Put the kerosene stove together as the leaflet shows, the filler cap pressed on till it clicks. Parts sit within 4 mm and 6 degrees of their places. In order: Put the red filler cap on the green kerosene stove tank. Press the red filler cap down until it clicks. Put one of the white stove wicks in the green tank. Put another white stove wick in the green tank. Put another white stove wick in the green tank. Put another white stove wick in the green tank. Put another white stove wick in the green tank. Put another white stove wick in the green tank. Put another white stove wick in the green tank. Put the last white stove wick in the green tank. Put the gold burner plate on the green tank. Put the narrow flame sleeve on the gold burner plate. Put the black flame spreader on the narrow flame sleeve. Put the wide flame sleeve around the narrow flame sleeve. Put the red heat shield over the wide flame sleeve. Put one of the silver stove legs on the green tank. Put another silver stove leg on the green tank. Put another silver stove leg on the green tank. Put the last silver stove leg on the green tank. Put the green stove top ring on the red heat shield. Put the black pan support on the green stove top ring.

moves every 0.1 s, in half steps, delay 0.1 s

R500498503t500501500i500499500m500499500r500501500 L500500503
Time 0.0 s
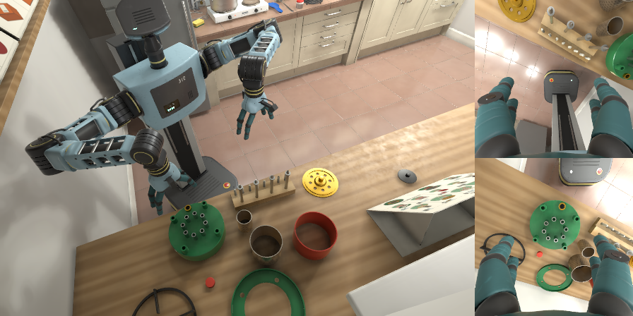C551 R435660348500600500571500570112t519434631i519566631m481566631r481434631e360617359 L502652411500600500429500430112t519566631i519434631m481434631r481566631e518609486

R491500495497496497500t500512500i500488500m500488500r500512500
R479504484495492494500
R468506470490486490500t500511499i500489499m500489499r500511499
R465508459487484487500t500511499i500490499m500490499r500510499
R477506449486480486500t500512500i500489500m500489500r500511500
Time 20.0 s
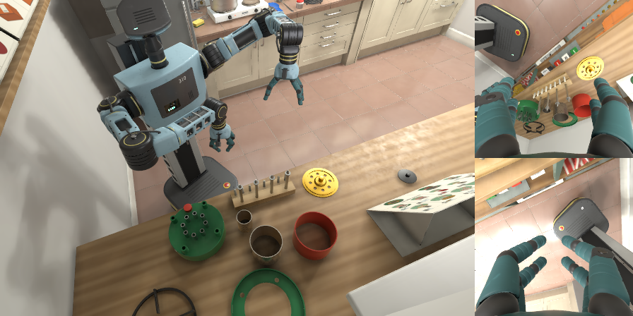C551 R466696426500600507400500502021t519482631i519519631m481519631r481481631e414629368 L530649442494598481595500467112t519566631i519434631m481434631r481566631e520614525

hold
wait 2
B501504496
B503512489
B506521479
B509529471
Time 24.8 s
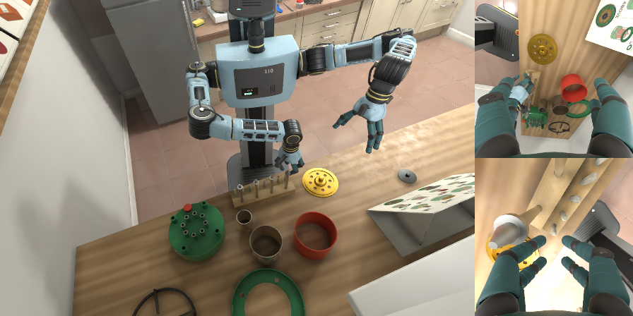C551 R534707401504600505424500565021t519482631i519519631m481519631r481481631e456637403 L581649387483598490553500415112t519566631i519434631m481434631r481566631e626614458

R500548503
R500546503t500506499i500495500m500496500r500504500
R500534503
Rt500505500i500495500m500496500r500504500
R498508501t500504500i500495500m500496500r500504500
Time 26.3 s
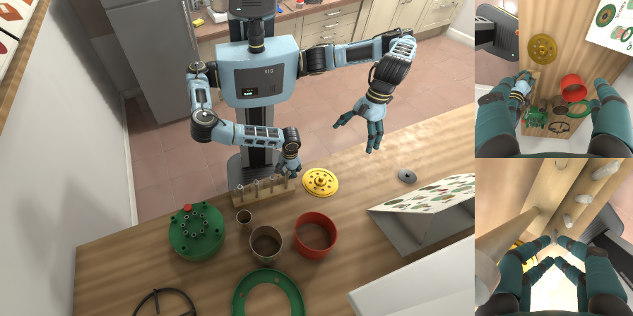C551 R534715401505600506424500565007t519489631i519512631m481507631r481493631e457641403 L581649387483598490553500415112t519566631i519434631m481434631r481566631e626614458

R498442501i500485493
R497428503500502500500i500485493
R496414501500504500500
R493400501500510500500
R489392499500514500500
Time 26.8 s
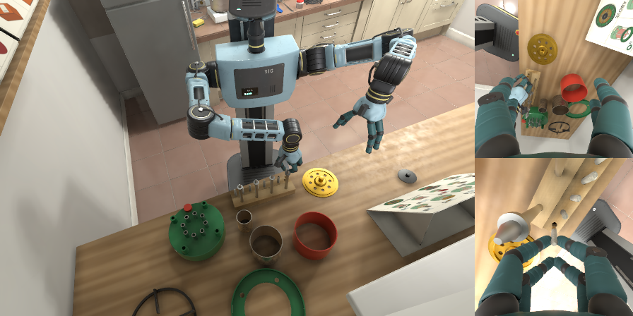C551 R534702401506600505425501566004t519490630i519511630m481506630r481494630e455634402 L581649387483598490553500415112t519566631i519434631m481434631r481566631e626614458

R483396498500520500500
R478408495501524502500
R467422488501532502500
R451432475501538502500
R430440461500544500500
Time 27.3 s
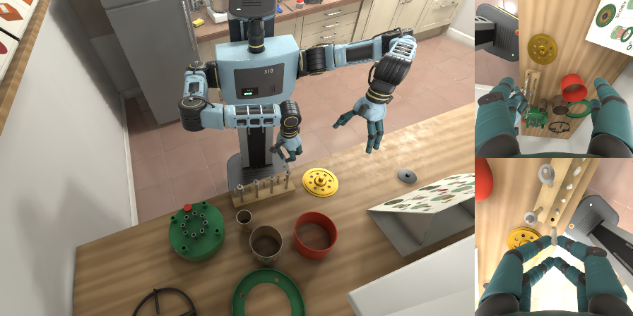C551 R531685400506600504434501575004t519490630i519511630m481506630r481494630e451627403 L581649387483598490553500415112t519566631i519434631m481434631r481566631e626614458

R410446446500550500500
R396454435500554500500
R388460428501556502500
R384470424501552502500
R382480421501548502500
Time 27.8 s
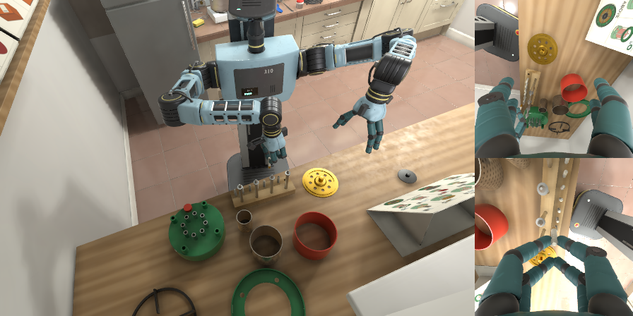C551 R512674388508600502466501594004t519490630i519511630m481506630r481494630e432622406 L581649387483598490553500415112t519566631i519434631m481434631r481566631e626614458

R381494419501544502500e425498525
R382504418501540502500e432506524
R384516416500534500500e441512522
R387524417498530501500
R387532417498526501500
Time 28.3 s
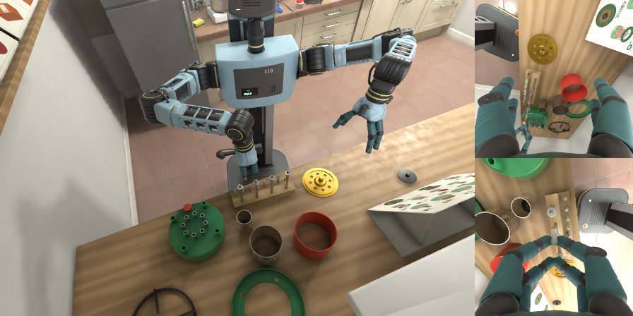C551 R490673371508600501493500600004t519490630i519511630m481506630r481494630e418623410 L581649387483598490553500415112t519566631i519434631m481434631r481566631e626614458

R389538417498522501500
R391542419498518501500
R393546419498516501500
R400548424498514501500
R411546431498512501500
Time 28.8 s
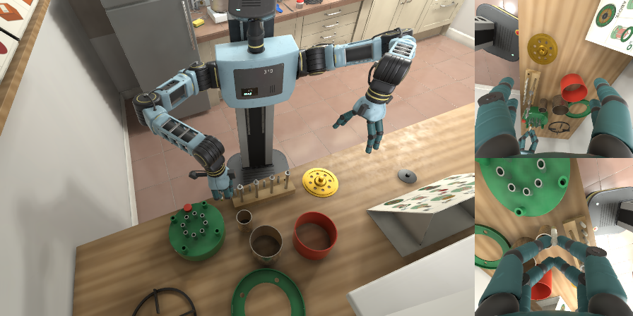C551 R471680356508600500507499600004t519490630i519511630m481506630r481494630e413627412 L581649387483598490553500415112t519566631i519434631m481434631r481566631e626614458

R426540444498508501500
R444532456498506501500
R461522470
hold
hold
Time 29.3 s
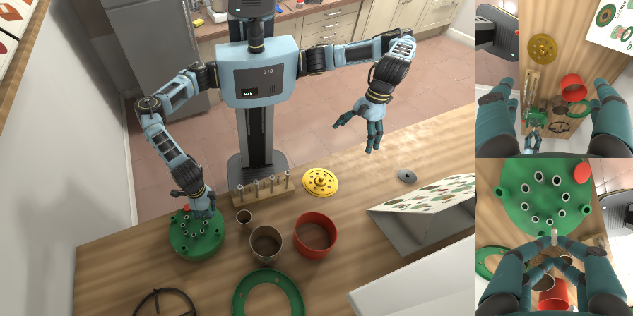C551 R456688345508600500513499599004t519490630i519511630m481506630r481494630e413632412 L581649387483598490553500415112t519566631i519434631m481434631r481566631e626614458

R497502500
R498500501
hold
R500500500
R502510499
R503522497500500503500
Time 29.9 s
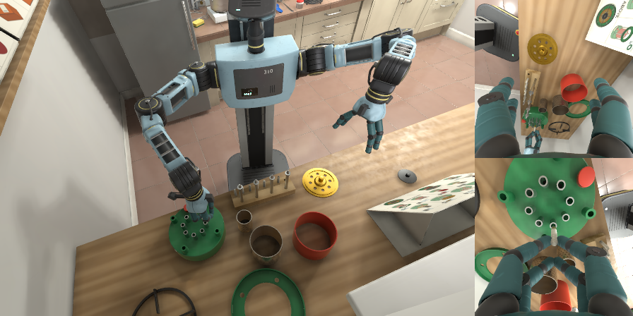C551 R455689344508600499513500599004t519490630i519511630m481506630r481494630e413632412 L581649387483598490553500415112t519566631i519434631m481434631r481566631e626614458

R504528499
R503526500
R501522502
R500520503
R500528503
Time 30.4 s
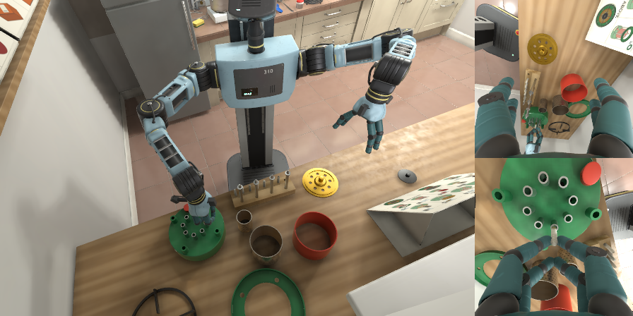C551 R456694343507600499513500599004t519490630i519511630m481506630r481494630e415634411 L581649387483598490553500415112t519566631i519434631m481434631r481566631e626614458

R500536503
R498540501
R498538501t500506498i500488495m500490495r500510495
R498526501t500502499i500496498m500496498r500504498
R500516503t500499500i500501500m500501500r500499500
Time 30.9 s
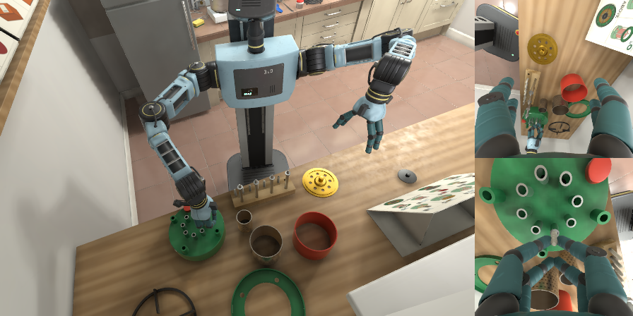C551 R456700343507600499513500599005t519490630i519511630m481506630r481494630e415636411 L581649387483598490553500415112t519566631i519434631m481434631r481566631e626614458

Rt500497500i500503500m500503500r500497500
R500502503t500495500i500505500m500505500r500495500
Rt500493500i500506500m500509500r500491500
Rt500496500i500503500
Rm500506501r500494501
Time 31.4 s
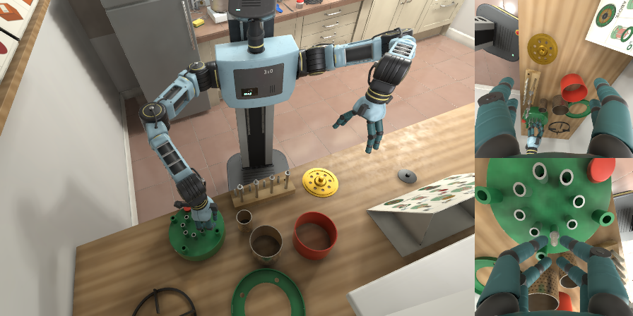C551 R456702343507600499513500599018t519483630i519517631m481513630r481487630e415637411 L581649387483598490553500415112t519566631i519434631m481434631r481566631e626614458

hold
hold
R498486501
R500470503m500501500
R501454504
R505444509500498500500t499498500i500502500m500502500r500498500
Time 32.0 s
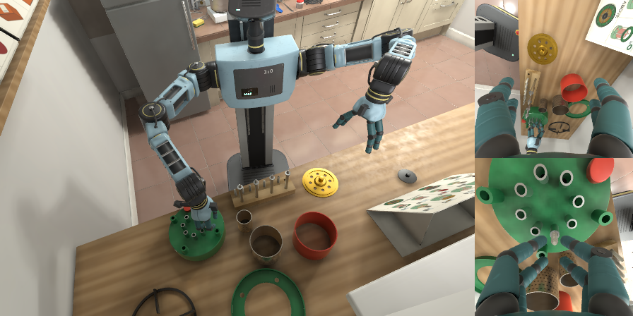C551 R456700343507600499513500599019t519483630i519517631m481517631r481483631e415637411 L581649387483598490553500415112t519566631i519434631m481434631r481566631e626614458

R516440523500494500500e495470504
R528440541501486502500
R546442563501478502500
R559444583501472502500
R569452598503466503500
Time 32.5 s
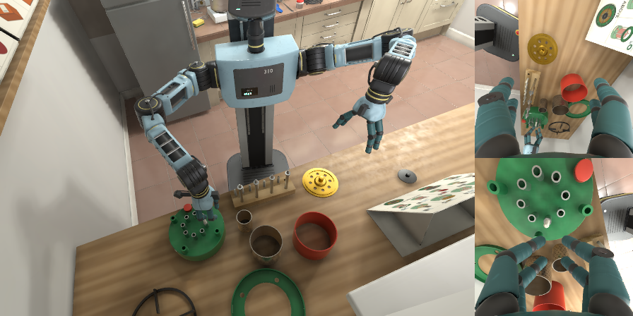C551 R460689348506600499507500600022t518481631i519519631m481519631r481481631e413631412 L581649387483598490553500415112t519566631i519434631m481434631r481566631e626614458

R577462608501460504500
R579478614501454504500
R579490616501452504500
R578502619501448504500
R578510619501448504500e520492489
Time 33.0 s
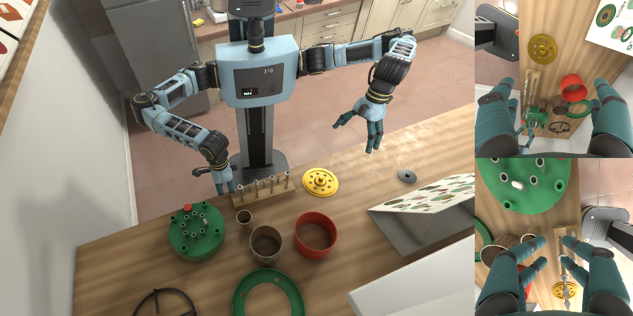C551 R476683371503600500477501597022t518481631i519519631m481519631r481481631e411627414 L581649387483598490553500415112t519566631i519434631m481434631r481566631e626614458

R580516618501446504500
R580522618500444503500
R585530611500442503500
R589538603500440503500
R595548586500438503500
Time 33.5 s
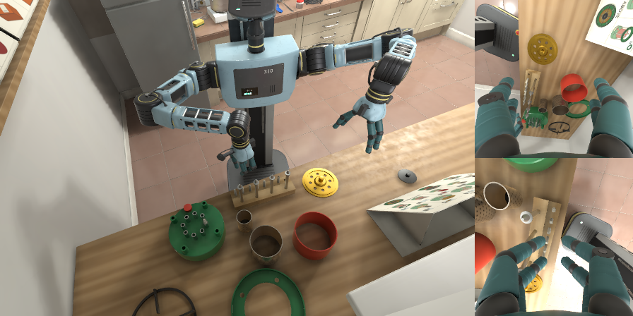C551 R490686391500600499447500585022t518481631i519519631m481519631r481481631e416626411 L581649387483598490553500415112t519566631i519434631m481434631r481566631e626614458

R601556568498438504500
R606562545497438503500
R608568526496440501500
R602568505497444500500
R591564491497452500500
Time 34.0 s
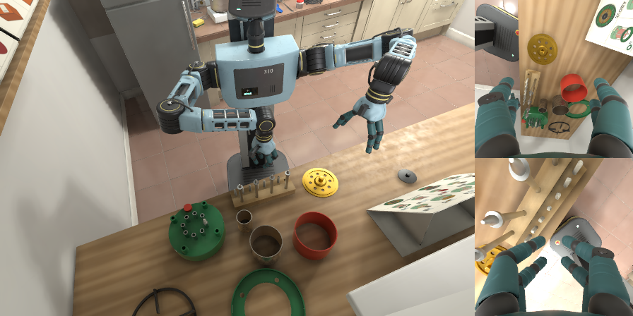C551 R510696403497600497417499556022t518481631i519519631m481519631r481481631e435630404 L581649387483598490553500415112t519566631i519434631m481434631r481566631e626614458

R573552482496462498500
R555542482496472498500
R536528487496482498500
hold
hold
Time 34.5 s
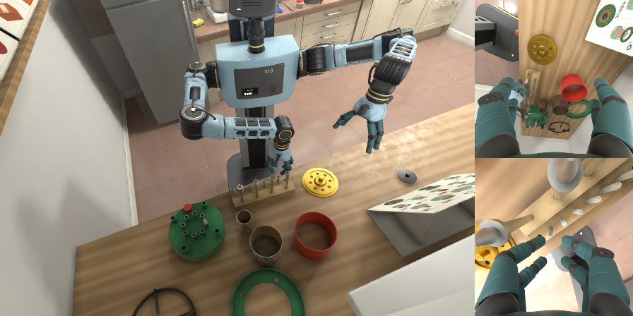C551 R524707400497600495405499532022t518481631i519519631m481519631r481481631e451636402 L581649387483598490553500415112t519566631i519434631m481434631r481566631e626614458

hold
R500500500
hold
hold
R497518503502498499500
R495536504e500512500
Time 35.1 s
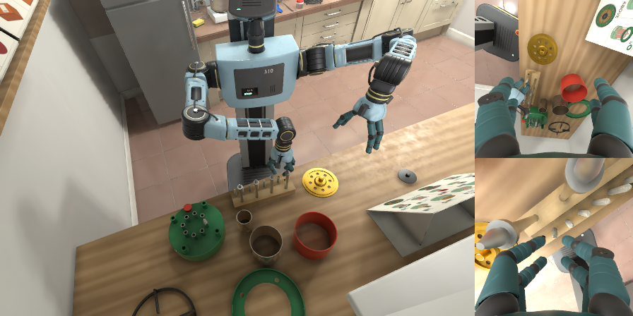C551 R525708400498600495405500531022t518481631i519519631m481519631r481481631e451637402 L581649387483598490553500415112t519566631i519434631m481434631r481566631e626614458

R495546504
R497544503t500504500i500496500m500495500r500505500
R498530501
R498518501i500496500m500495500r500505500
Rt500504500i500496500m500495500r500505500
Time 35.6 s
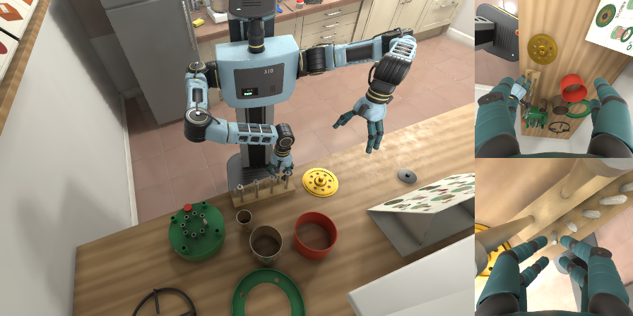C551 R525715400498600495405500530016t518484631i519516631m481515631r481485631e452639402 L581649387483598490553500415112t519566631i519434631m481434631r481566631e626614458

Ri500496500m500495500r500505500
Rt500504500i500496500m500495500r500505500
Rt500504500i500496500m500495500r500505500
Ri500496500m500495500r500505500
Rt501500500i500499500m500499500r500501500
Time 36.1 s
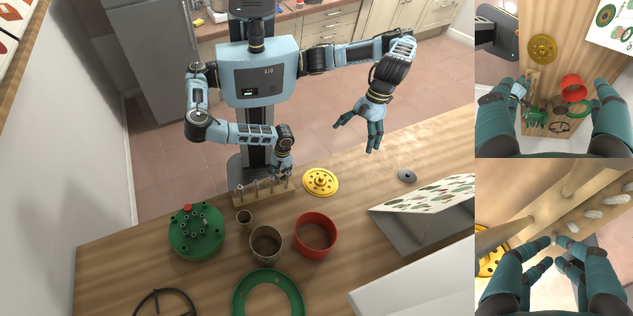C551 R525716400498600495405500530007t518489631i519512631m481508631r481492631e452640402 L581649387483598490553500415112t519566631i519434631m481434631r481566631e626614458

Rt500503498i500493497m500494497r500506497
Rt500507497i500487494m500488494r500512494
R497490503t500510495i500484492m500485492r500515492
R497472503i500485493
R495454504
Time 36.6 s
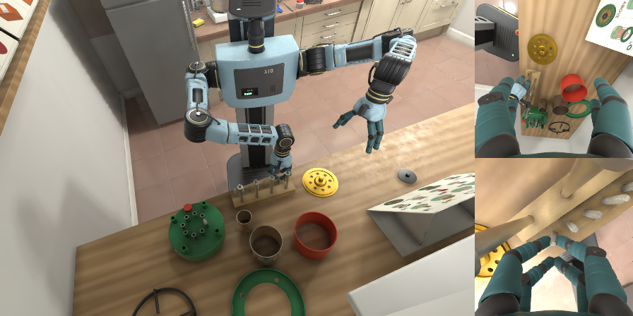C551 R525715400498600495405500530005t518490630i519510630m481506630r481494630e452640402 L581649387483598490553500415112t519566631i519434631m481434631r481566631e626614458

R493444508t500509497i500485493
R481448518
R468460534
R456472541502502499500
R450480537500506500500
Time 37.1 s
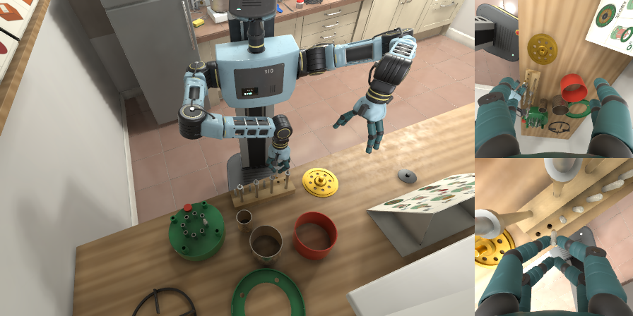C551 R522706403499600495405500531005t518490630i519510630m481506630r481495630e449635402 L581649387483598490553500415112t519566631i519434631m481434631r481566631e626614458

R442480521500512500500
R432474501500518500500
R417464477501528502500
R402452455501536502500
R394444439501542502500
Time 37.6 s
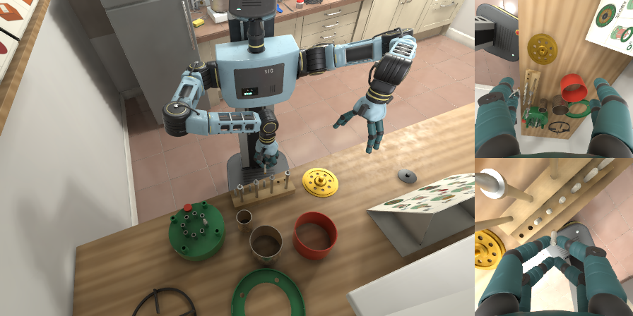C551 R509701404499600495409501541005t518490630i519510630m481506630r481495630e437632403 L581649387483598490553500415112t519566631i519434631m481434631r481566631e626614458

R390440427501546502500
R391440419501548502500
R391438413501550502500
R393438409500550500500e433478538
R395440408500550500500
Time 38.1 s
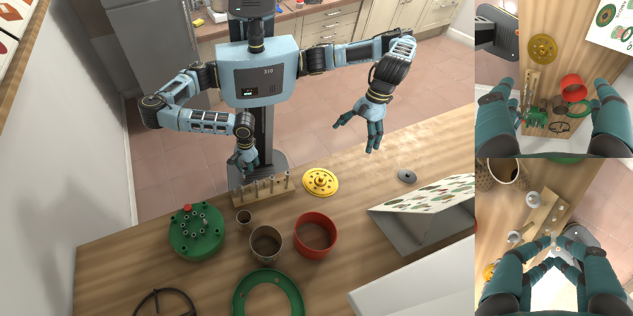C551 R489690389497600497426500567005t518490630i519510630m481506630r481495630e418628410 L581649387483598490553500415112t519566631i519434631m481434631r481566631e626614458

R397444404500550500500
R398452400500548503500
R401460393500546503500
R406470386500544503500
R410484379498540501500
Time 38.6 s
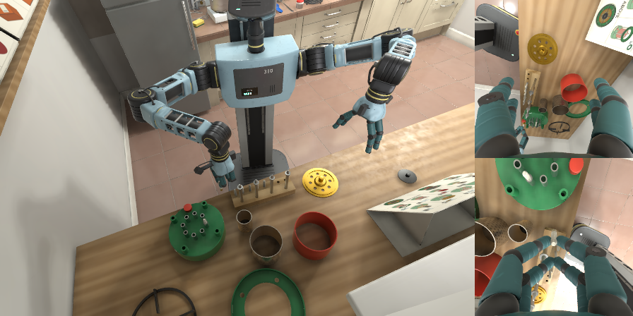C551 R469680370496600498451500587005t518490630i519510630m481506630r481495630e409625416 L581649387483598490553500415112t519566631i519434631m481434631r481566631e626614458

R420500375498536501500
R433518379498528501500
R448532388498522501500
R465538405
R478538428497508503500
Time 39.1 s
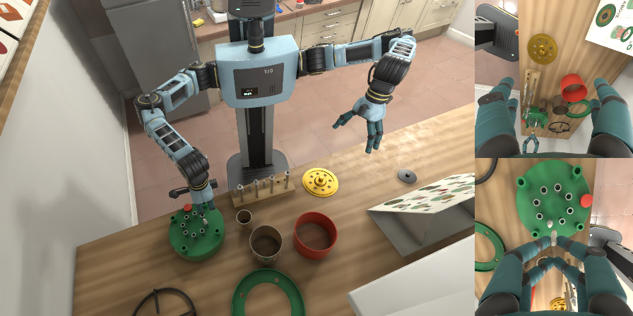C551 R455681346496600500471499596005t518490630i519510630m481506630r481495630e415627412 L581649387483598489553500415112t519566631i519434631m481434631r481566631e626614458

R488530450
hold
hold
hold
R498500501497500500500i501485493
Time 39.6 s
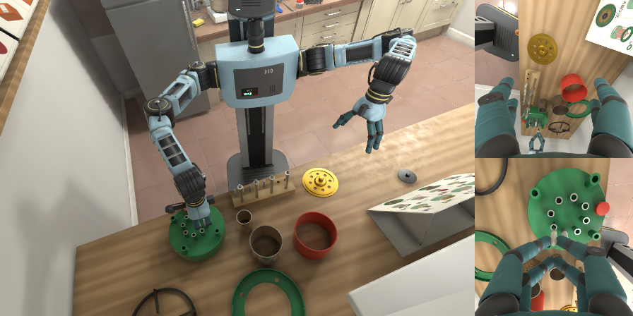C551 R453686338495600500473499596005t518490630i519510630m481506630r481495630e422630407 L581649387483598490553500415112t519566631i519434631m481434631r481566631e626614458

Ri501485493
Ri501485493
Ri501485493
R500502503i501485493
R498514504499500498500i501485493
R498526504497500497500i501485493
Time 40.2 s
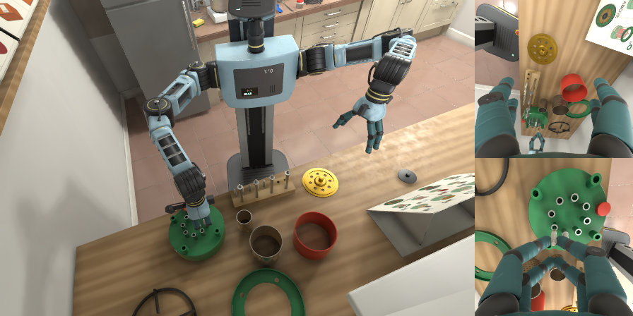C551 R453686338496600499473500596005t518490630i519510630m481506630r481495630e422630408 L581649387483598490553500415112t519566631i519434631m481434631r481566631e626614458

R498534504i502485493
R498534504i502485494
R498530504i502485494
R500524503i502485493
R500520503t500509496i502485493
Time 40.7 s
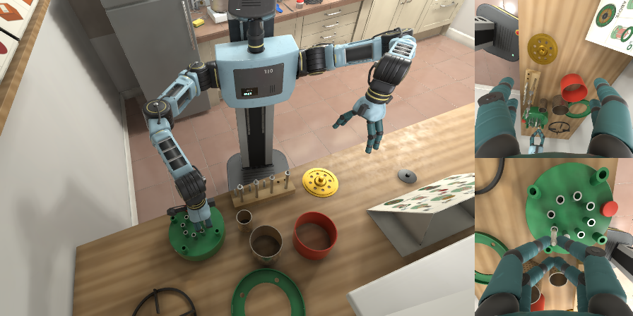C551 R453692338497600498473501596005t518490630i519510631m481506630r481495630e420633408 L581649387483598490553500415112t519566631i519434631m481434631r481566631e626614458

R500520503i502485493
R500528503i502485493
R500536503i502485493
R500538503i502485493
R498536501t500507497i501489495m500490495r500510495
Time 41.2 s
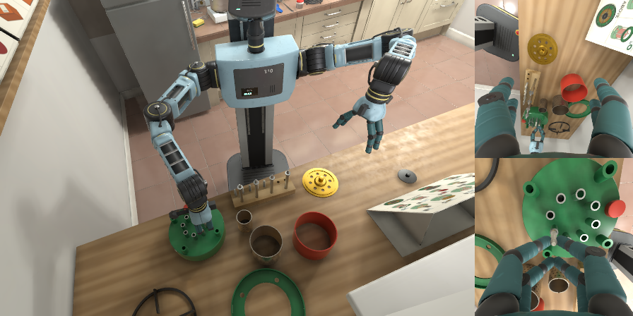C551 R453698338497600498473501596004t518490630i519510631m481506630r481495630e421635408 L581649387483598490553500415112t519566631i519434631m481434631r481566631e626614458

R498524501t500502499i500496498m500496498r500504498
R500514503t500499500i500501500m500501500r500499500
R500506503t500497500i500503500m500503500r500497500
Rt500495500i500505500m500505500r500495500
Rt500493500i500506500m500509500r500491500
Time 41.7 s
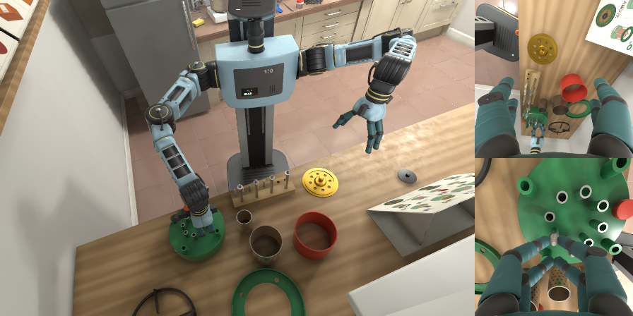C551 R453702338497600498473501596010t518487630i519513631m481508630r481492630e421637408 L581649387483598490553500415112t519566631i519434631m481434631r481566631e626614458

Rt500496500i500504500
Rm500506501r500494501
hold
R500488503
R500472503t500500501m500501500r500499500
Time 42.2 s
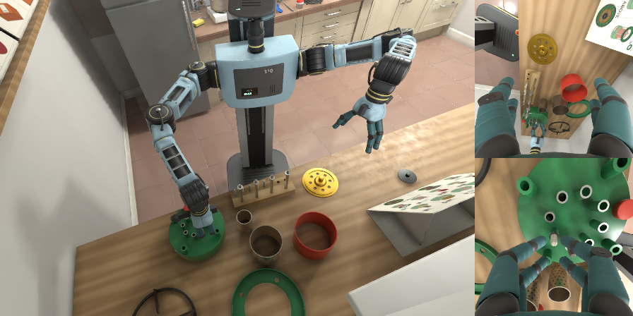C551 R453702338497600498473501596019t518482630i519518631m481516631r481484631e421637408 L581649387483598490553500415112t519566631i519434631m481434631r481566631e626614458

R501454504
R502444509e498472501
R511440520500496500500t500499500i500501500m500502500r500498500e491468508
R523442538500492500500
R537446562500488497500i500501500
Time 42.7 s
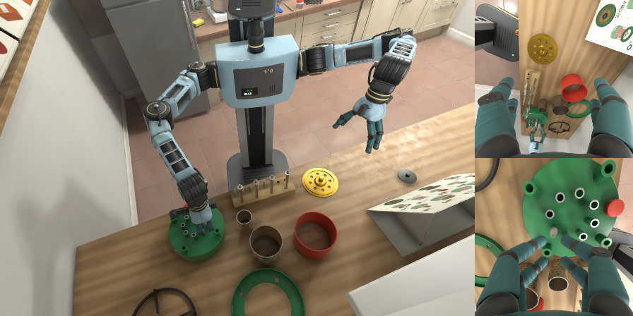C551 R454695339497600497473502596020t518482631i519518631m481518631r481482631e420633408 L581649387483598490553500415112t519566631i519434631m481434631r481566631e626614458

R553450585502484496500i500501500
R566456604502480496500
R574462615505478496500
R580470621505476496500
R584476623505474496500
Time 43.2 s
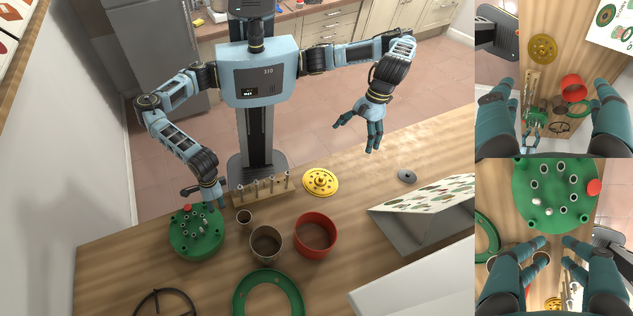C551 R464685354499600497462503593022t518481631i519519631m481519631r481481631e413628413 L581649387483598490553500415112t519566631i519434631m481434631r481566631e626614458

R586486623505474496500
R590492621506474495500e513488494
R593500618506474495500
R594508617506474495500
R597516614506474495500
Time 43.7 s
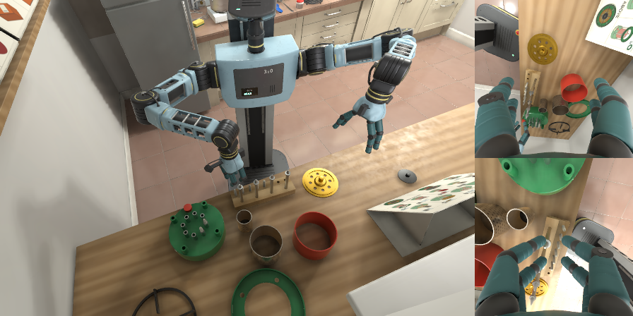C551 R481682377501600499447502585022t518481631i519519631m481519631r481481631e412626413 L581649387483598490553500415112t519566631i519434631m481434631r481566631e626614458

R599522610505474496500
R600532599505476496500
R598544583505476496500
R592556560505478496500
R586566536505480496500
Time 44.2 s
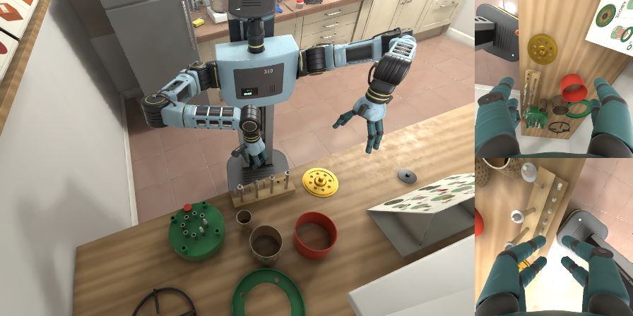C551 R501687397503600502434501575022t518481631i519519631m481519631r481481631e423626408 L581649387483598490553500415112t519566631i519434631m481434631r481566631e626614458

R576574511505482496500
R566580490503486495500
R554574477502488496500
R540564473500492497500
R525544477
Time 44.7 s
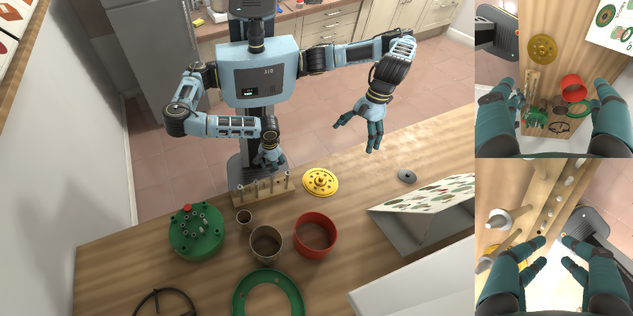C551 R515701400504600506425499567022t518481631i519519631m481519631r481481631e438634403 L581649387483598490553500415112t519566631i519434631m481434631r481566631e626614458

R513526487
R505512493
hold
hold
hold
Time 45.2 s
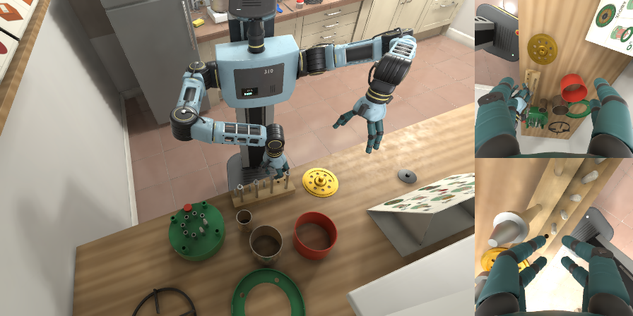C551 R519707397504600506424499565022t518481631i519519631m481519631r481481631e442637402 L581649387483598490553500415112t519566631i519434631m481434631r481566631e626614458

R497518503499498498500
R497536503e500512500
R496548501e503520500
R498546501t500505500i500495500m500495500r500505500e503518500
R498534501e503514500
